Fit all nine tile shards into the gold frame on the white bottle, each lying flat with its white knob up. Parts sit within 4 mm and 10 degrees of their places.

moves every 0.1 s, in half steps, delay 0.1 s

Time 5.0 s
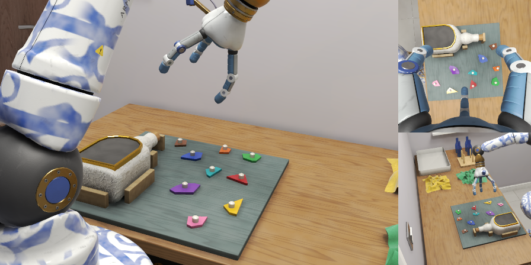C522 R500554466453585523576527559122t500431647i560534647m440534647e483483388

R504510501502494494500t500505500i491495500m509495500
R502512501502494494500t500506500i491495500m509495500
R504514501500492492500t500507500i491495500m509495500
R505516504501492490500t500508500i491494500m509494500
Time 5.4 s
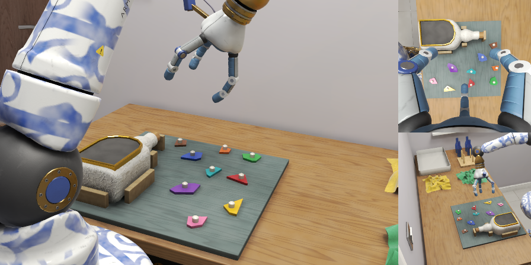C522 R501557466456587521574523563100t500439647i549528647m451528647e483484389

R505518504501492490500t500508500i490494499m510494499
R504520501501490490500t500508500i490494495m510494495
R505520504501490490500t500508499i489494490m511494490
R505522504501490490500t500508499i489494487m511494487
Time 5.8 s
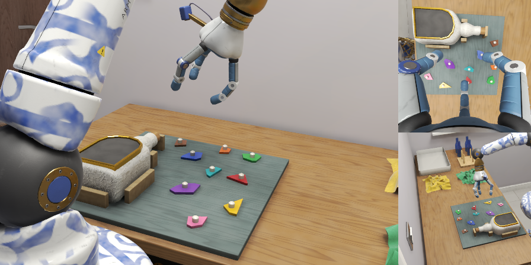C522 R502561467461590518571517568073t500449647i536521644m464521644e482484391

R507524504501490490500t500510495i490495491m510495491
R508526502499490489500t500511490i491495495m509495495
R507528504499490489500t500513488i491495499m509495499
R507530504501490490500t500512491i490494499m510494499
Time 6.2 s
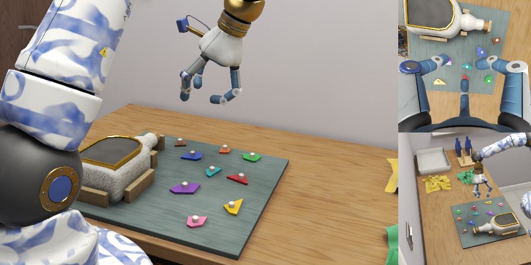C522 R504567468467593515567512574045t500463639i523514633m477514633e483486393

R507530504501492490500t500509496i495497500m505497500
R508528502499490489500t500506499i496497500m504497500
R507528504499490489500t500504500i498499500m502499500
R507528504500490492500t500504500
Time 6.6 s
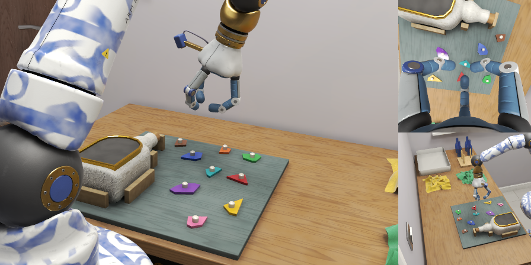C522 R506574469473595513561507579026t500474633i516509633m484509633e483487395

R508528502498490491500t500507500
R507528504499490489500
R507528504499490489500t500502499i498498499m502498499
R507528504498490491500t500502498i495497497m505497497
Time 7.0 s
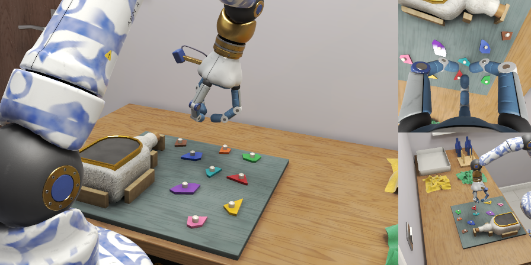C522 R507579469478597510556504583021t500481633i515509633m485509633e483488397

R507530504498490491500t500501500i501500500m499500500
R507530504498490491500i502501501m498501501
R506528502498490491500
R505528504498490491500
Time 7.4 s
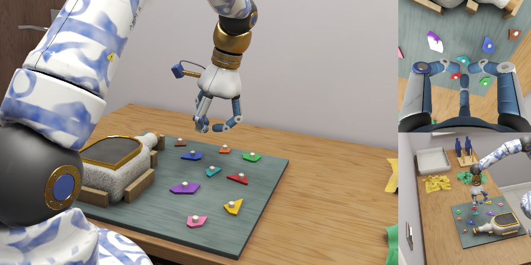C522 R509587470485599507549501587018t500482633i515508632m485508632e484491401

R505526504498488491500
R505524504498488491500
R506524502496490491500
R504522501496490491500
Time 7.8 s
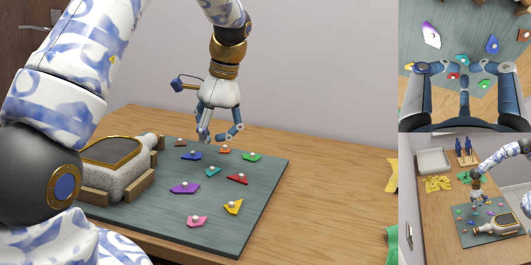C522 R511593471491599504541500591019t500482633i515508633m485508633e483494405

R503520503498490491500
R506520502498492493500
R504518501497492495500
R503516503497494495500
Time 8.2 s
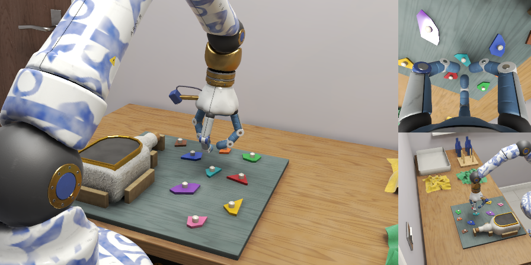C522 R512598471496600501535500594019t500482633i515509633m485508633e483495407

R501514502499496496500
R502514501499496496500
R502514499
R502512501501498498500
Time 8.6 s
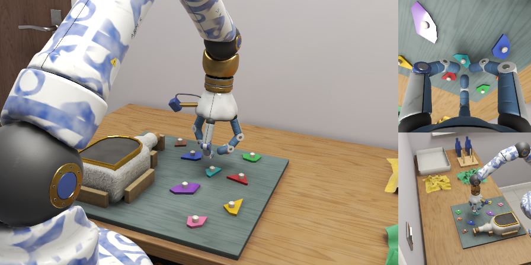C522 R513601472499600500531500595019t500482633i515509633m485508633e483497409

R502508501
R500508500
R498506499
R498504499
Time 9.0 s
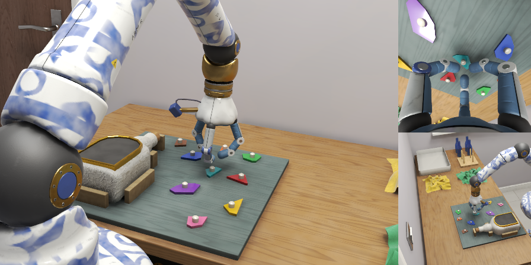C522 R513603472500600500530500595019t500482633i515509633m485508633e483497409

R500504500
hold
hold
hold
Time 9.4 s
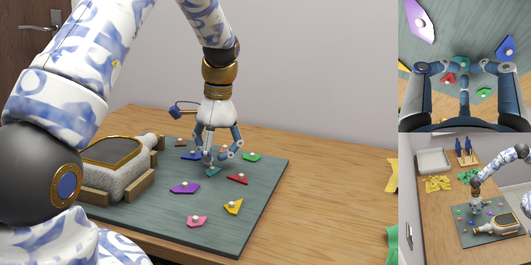C522 R513604472500600500530500595019t500482633i515509633m485508633e483498410

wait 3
R501512496
R500524494
R499526496
R501524498
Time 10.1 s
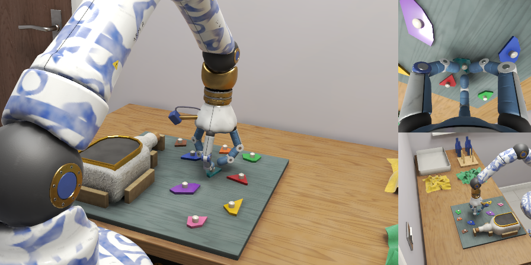C522 R513608471500600500530500595019t500482633i515509633m485508633e484499411

R500518500
R500512500
hold
hold
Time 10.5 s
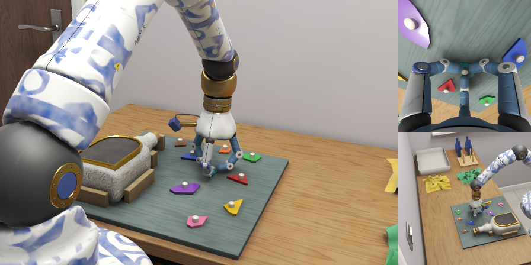C522 R513610471500600500530500595019t500482632i515508632m485508632e484500412

Rt500505500i496498500m504498500
hold
Rt500504500i496498500
Rt500504500i496498500m504498500
Rt500499501i501500501m504498501
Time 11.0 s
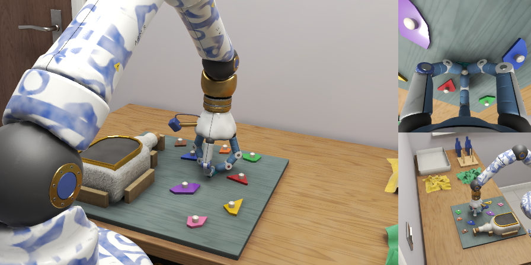C522 R513610471500600501530500595009t500488632i511507633m489506632e484500412

Rt500500499i499499499m501500499
Rt500502498i495497497m504498497
Rt500506496i491496494m506496495
Ri491495494m507496495
hold
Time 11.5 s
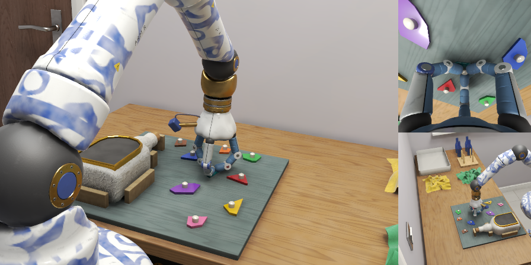C522 R513611471500600500530500595007t500488631i510506631m490505631e484500412

hold
R500488500
R495474496498504499500
R477456487498516499500
R457442476500530500500
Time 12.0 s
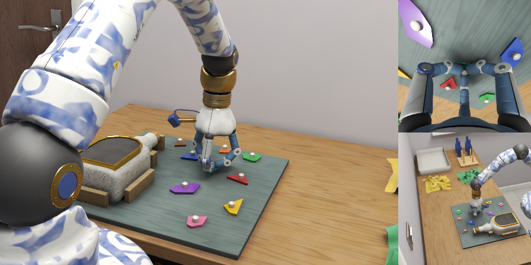C522 R511605470500600500536500593007t500488631i510506631m490505631e481497409

R436438463500548500500
R417442454498562501500
R408450451498568501500
R406456449498570499500
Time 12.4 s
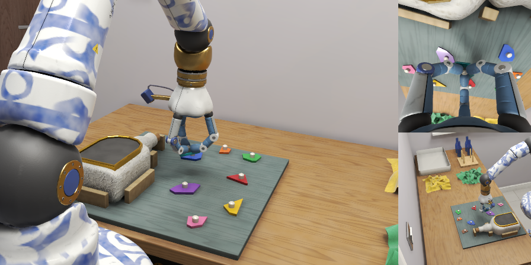C522 R494593461500600500571500570007t500488631i510506631m490505631e469485398

R403460446498570499500
R401466445498570501500
R403474446498570501500
R408484449498566501500
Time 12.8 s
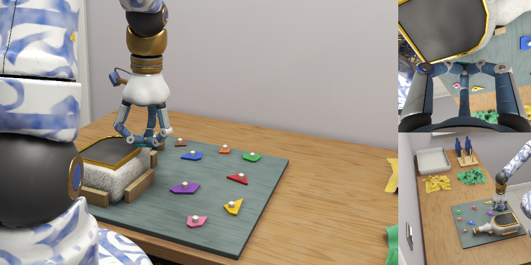C522 R475586450500600501595500530007t500488631i510506631m490505631e460478387

R426500459498554501500
R444512470498542501500
R469520483498524501500
R490522493
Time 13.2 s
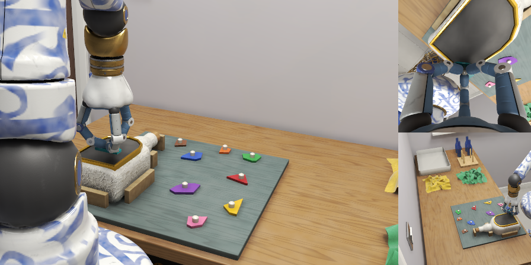C522 R460587442500600500600500493007t500488631i510506631m490505631e455475378

R498514499500502500500
hold
hold
hold
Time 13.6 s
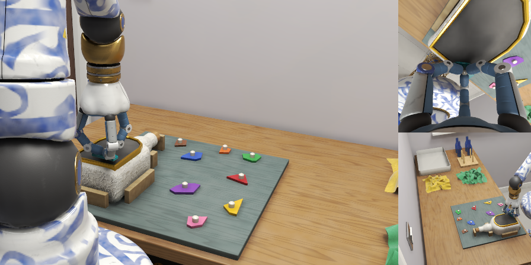C522 R459589442500600500600500491007t500488631i510506631m490505631e454475379

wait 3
R499500502500498500500
R499502502500496500500
R500504500
R500504500
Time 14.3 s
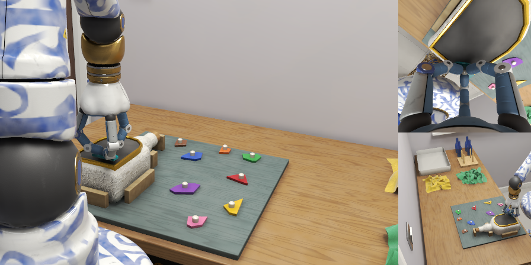C522 R459590442500600500600500493007t500488631i510506631m490505631e454475380

R500506500
R500508500
R501506498
R501506496
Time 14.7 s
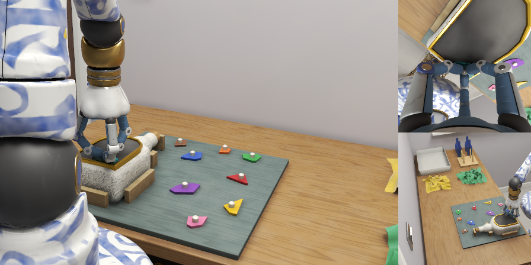C522 R459591442500600500600500493007t500488631i510506631m490505631e454476381

hold
R501500498i493495495
hold
hold
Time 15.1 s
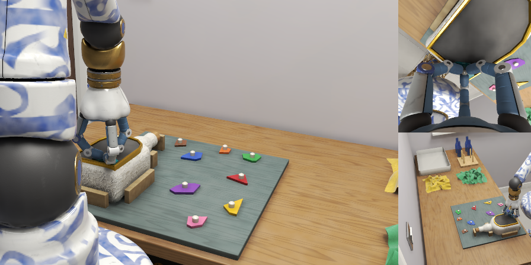C522 R459592442500600500600500493007t500488631i510506631m490505631e454476381

R500502500
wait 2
Rt500504498i495496497m505497497
R500500500t500501499i498499499m502499499
Rt500499500i501500500m499500500
R500498500t500499500i501501500m499501500
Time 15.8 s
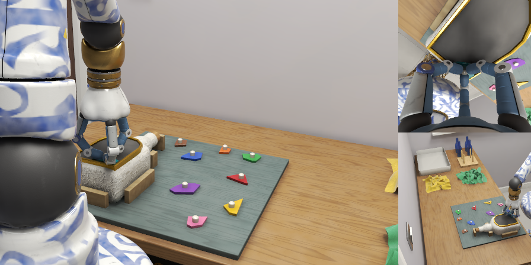C522 R459592442500600500600500493008t500487632i511506632m490505632e454476381

Rt500498500i502501500m498501500
R500498500t500498500i502501500m498501500
R500494500t500498500
R500488500t500498500i502501500m498501500
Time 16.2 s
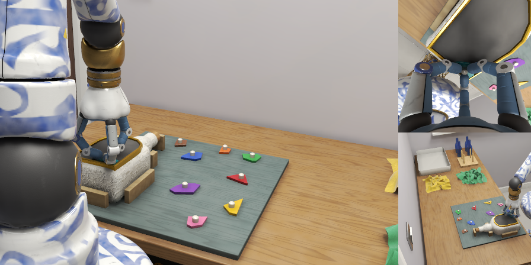C522 R459591442500600500600500493013t500485632i513507632m487507632e454476380

R500480500m498502500
R500476500t500499501i501501501m498502501
R500476500i501501501
R500478500
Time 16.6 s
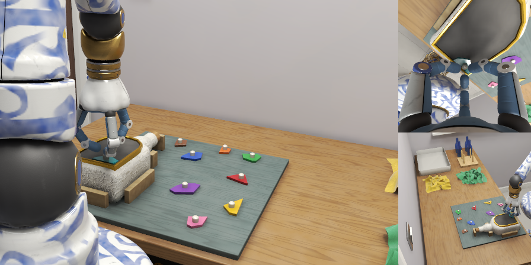C522 R459587442500600500600500493018t500483632i514508632m485508632e455475378

R500486500
hold
hold
R500488500
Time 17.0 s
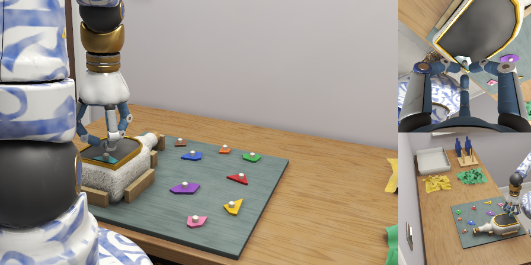C522 R459585442500600500600500493018t500483633i515508633m485509633e455474376

R504478501500498500500
R516482502500488500500
R533492507500476500500
R554510513500460500500
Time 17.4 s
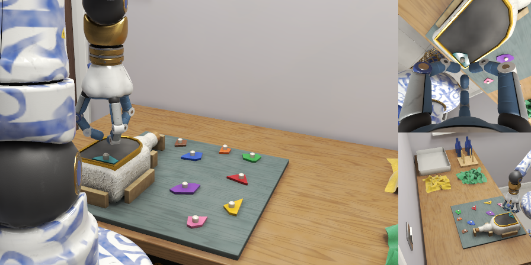C522 R462581442500600500600500499018t500483633i515508633m485509633e455474374

R574526519500444500500
R589540523500438500500
R594550522500438500500
R592554521502438501500
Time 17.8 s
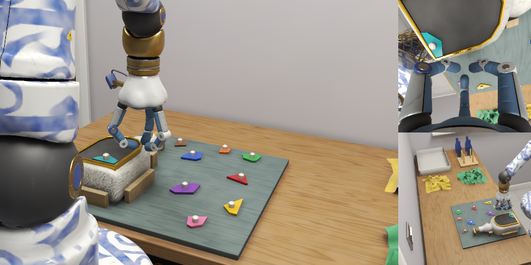C522 R479588446500600499592501540018t500483633i515509633m485509633e459476383

R583554521502438499500
R568550517502444499500
R549544512502456499500
R528534506502474499500
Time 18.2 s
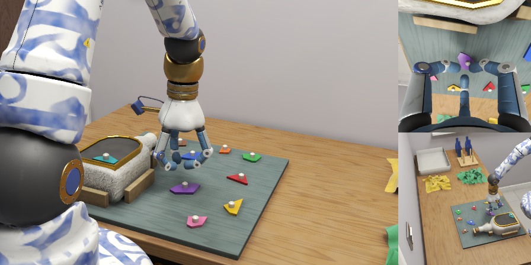C522 R497601451500600500563500577018t500483633i515509633m485509633e470484396

R510524501
R502512501
R500502500500500500500
hold
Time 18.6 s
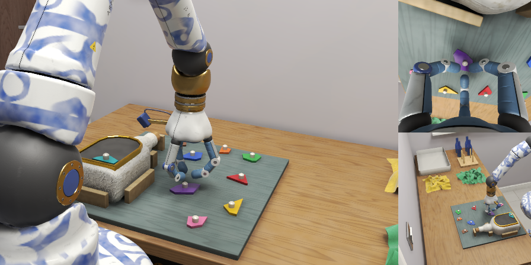C522 R498604451500600500560500580018t500483633i515509633m485509633e472485398

hold
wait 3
R498510501
R495520503
R497526503
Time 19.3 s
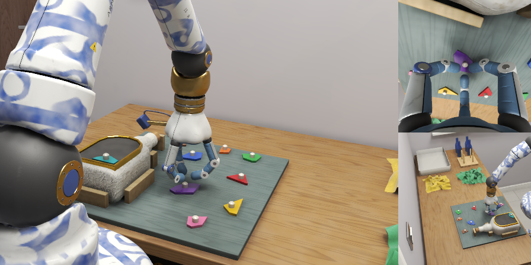C522 R498606451500600500560500580018t500483633i515509633m485509633e472486400

R500524500
R500516500
R498512499
hold
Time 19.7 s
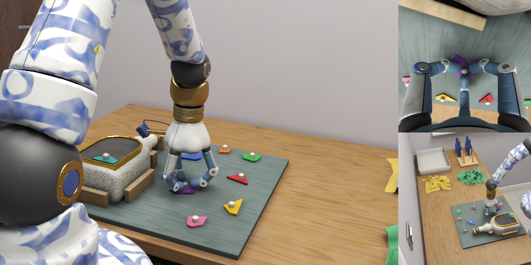C522 R498610451500600500560500580018t500483633i515509633m485509632e473488402

hold
Rt500503500i498499500m502499500
Rt500505500i496498500m504498500
Rt500505500
Rt500504500i496498500m504498500
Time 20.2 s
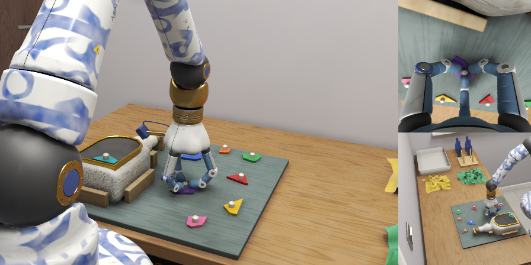C522 R498610451500600500560500580012t500487633i512507632m487507632e473488402

Rt500499500i496498500m499500500
Rt500500499i500499500m500499500
Rt500503498i497498498m504498498
Rt500506496i495497495m508496495
Rt500507496i492496494m509495494
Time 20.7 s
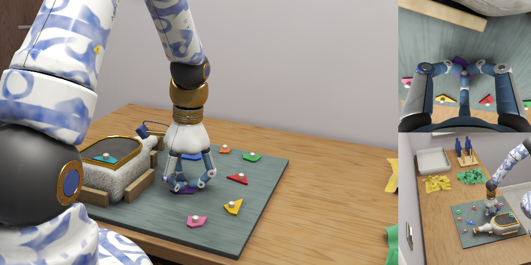C522 R498611451500600500560500580008t500488632i510506632m489507632e473488402

hold
hold
R500486500
R500470500
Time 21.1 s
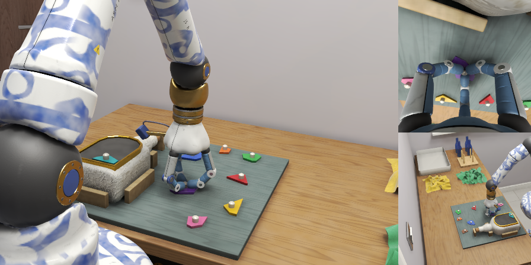C522 R498609452500600500560500580007t500489632i510506632m489506632e473488401

R493444502500498500500
R481424507500496500500
R454420516500492500500
R426426527498486499500
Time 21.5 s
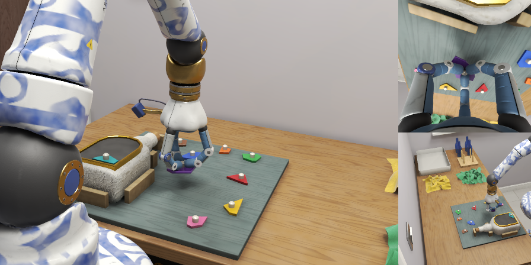C522 R493595453500600500558500582007t500489632i510506632m489507632e468482394

R405442534498484499500
R396460537500484500500
R399478536499484502500
R402488537499484502500e466506517
